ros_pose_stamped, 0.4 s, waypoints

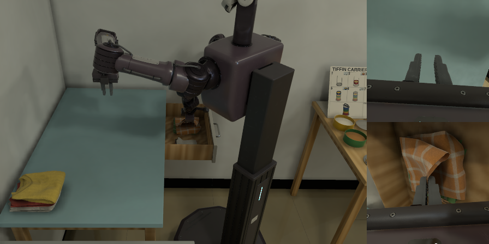R 434 -112 807, 40 -33 -85, -66 54 -52, 2. L 556 308 1072, 11 -9 -99, -64 -77 -1, 22. Base. Camera -686 975 1868, 60 -56 -57, -66 -75 4
right_pose: {position: {x: 0.4345, y: -0.1117, z: 0.8067}, orientation: {x: -0.410, y: 0.871, z: -0.246, w: 0.115}}
right_gripper: {position: 0.0022}
left_pose: {position: {x: 0.5561, y: 0.3084, z: 1.0718}, orientation: {x: 0.938, y: -0.339, z: 0.069, w: 0.022}}
left_gripper: {position: 0.0219}
base: {forward: 0.0000, left: 0.0000, turn_left: 0.000}

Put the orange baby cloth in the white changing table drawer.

right_pose: {position: {x: 0.4152, y: -0.0973, z: 0.7807}, orientation: {x: -0.404, y: 0.861, z: -0.279, w: 0.134}}
right_gripper: {position: 0.0000}
left_pose: {position: {x: 0.5562, y: 0.3080, z: 1.0710}, orientation: {x: 0.936, y: -0.343, z: 0.070, w: 0.023}}
base: {forward: 0.0000, left: 0.0001, turn_left: -0.001}
